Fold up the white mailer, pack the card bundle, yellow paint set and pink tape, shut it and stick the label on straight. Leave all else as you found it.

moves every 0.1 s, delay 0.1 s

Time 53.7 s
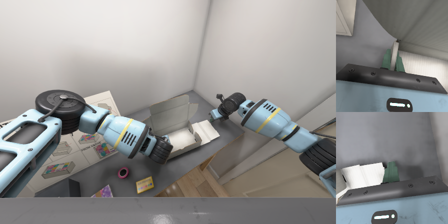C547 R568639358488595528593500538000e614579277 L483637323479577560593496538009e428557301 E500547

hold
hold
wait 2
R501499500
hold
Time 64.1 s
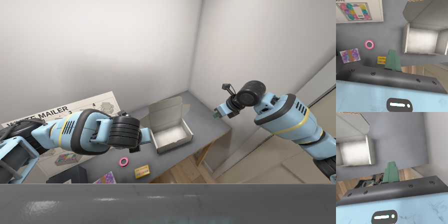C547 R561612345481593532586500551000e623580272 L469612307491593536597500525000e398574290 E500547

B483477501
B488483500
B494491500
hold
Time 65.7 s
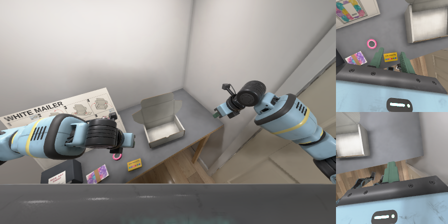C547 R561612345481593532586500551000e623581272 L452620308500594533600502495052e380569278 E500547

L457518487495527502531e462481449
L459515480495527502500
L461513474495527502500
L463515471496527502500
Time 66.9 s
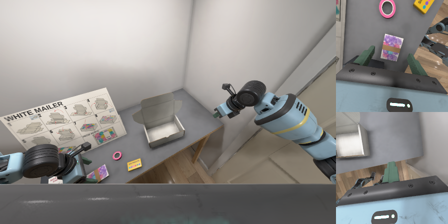C547 R561612345481593532586500551000e623580272 L416639284514598511562500421091e355552232 E500547

hold
hold
L500499501
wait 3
L500511500500501500500
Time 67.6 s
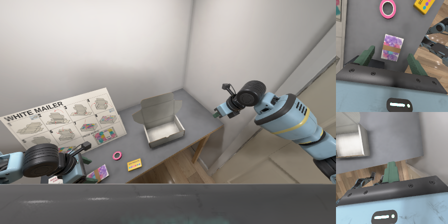C547 R561612345481593532586500551000e623580272 L416638284514598511562500421091e355552232 E500547

L500522501
L500525501500501500500
L500523501500501500500
L500521500
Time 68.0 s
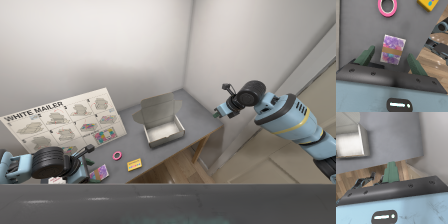C547 R561612345481593532586500551000e623580272 L416645285514598511561500421091e356555235 E500547

L500518500500500500469
L500511500
hold
hold
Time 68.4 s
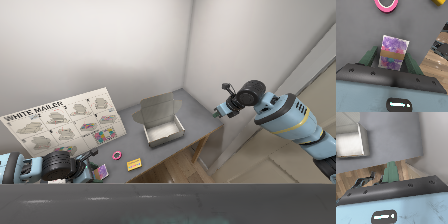C547 R561612345481593532586500551000e623580272 L416654285514598511560500420069e357558238 E500547

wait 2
L500500500500500500495
hold
L500496500
L500476500
L501456501
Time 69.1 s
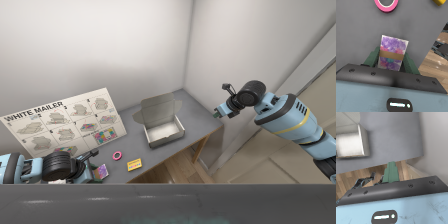C547 R561612345481593532586500551000e623580272 L416653284514598511560500420063e357558238 E500547

L503448502
L508452505500499500500
L521468516500492500500
L533485526499484500500e510516543
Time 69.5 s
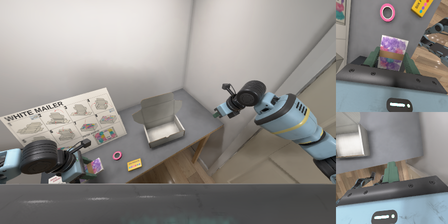C547 R561612345481593533586500551000e623580273 L418632286514598511561500421063e355551233 E500547

L539495531499482500500e516520554
L540499532500483500500e521521554
L541501531501482500500e526521553
L542500532501482500500
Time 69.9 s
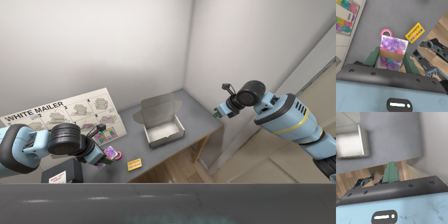C547 R561612345481593533586500551000e622580272 L433629299511599513579500438063e362559254 E500547

L542499532500482499500
L540500531500482499500
L540500531501482500500
L541499532501482500500
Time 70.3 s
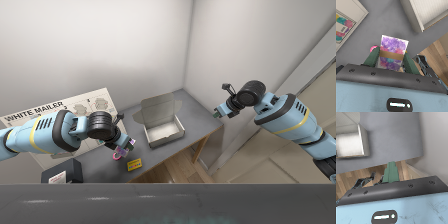C547 R561612345481593532586500551000e623580272 L451629312507599516593500462063e376568275 E500547

L541500531500483499500e543508534
L540500530500483499500e544505530
L540500530500483500500
L541499532501482500500
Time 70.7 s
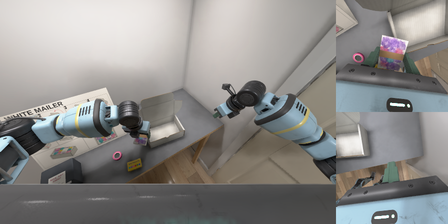C547 R561612345481593532586500551000e623580272 L469629326502599517599500489063e396572290 E500547

L542500532500482500500
L542500532500482500500
L540500531501482500500
L537502529501483499500
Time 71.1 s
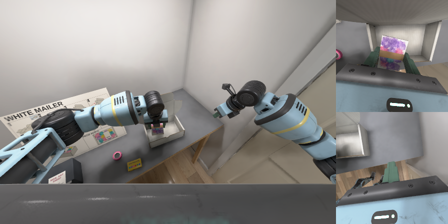C547 R561612345481593532586500551000e623580272 L488629341497599516599500516063e419573299 E500547

L532512525501486499500
L525521520501490500500e541502500
L513516511501495500500e524501499
L503505504e506500499
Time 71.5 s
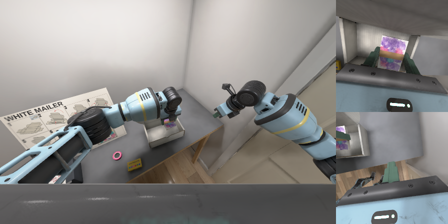C547 R561612345481593532586500551000e623580272 L502634352493599516593500538063e441574302 E500547

Le499500500
L498502500500500500500
L500503500
L502515500
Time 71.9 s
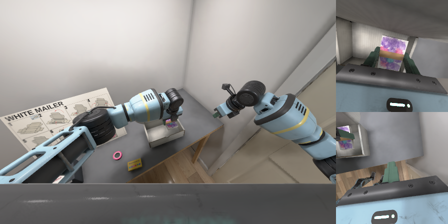C547 R561612345481593532586500551000e623581273 L503635353493598516592500539063e443574302 E500547

L502528500
L502533500
L503530501
L502524500
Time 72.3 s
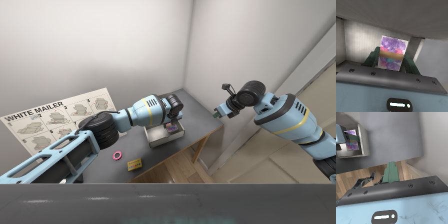C547 R561612345481593532586500551000e623581272 L504645353493598516592500539063e446579299 E500547

L500516500500500500510
L500507500500500500509
hold
hold
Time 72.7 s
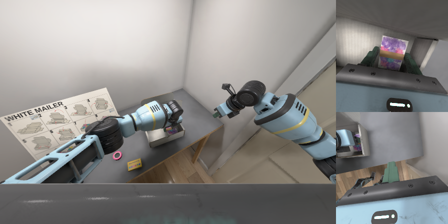C547 R561612345481593533586500551000e623580273 L504653353493598516592500539072e449582298 E500547

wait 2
L499496500
L500477500
L500457500500500500524e486481511
L497451496e481478511
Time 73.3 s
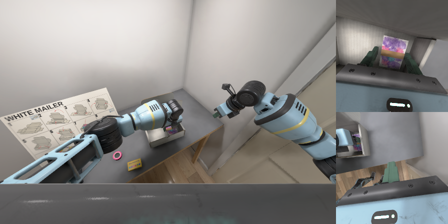C547 R561612345481593532586500551000e623581272 L504649353493598516592500539072e447580298 E500547

L491458489e476484508
L482472479501500500500e465493503
L472488468502501501500
L468496463503501502500
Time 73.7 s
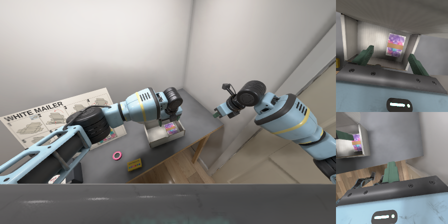C547 R561612345480593532586500551000e622580272 L500631347493598517592499539096e436573302 E500547

L468499462502501501500
L468500462502501501500
L468500462502502501500
L468500462502502502500e464501486
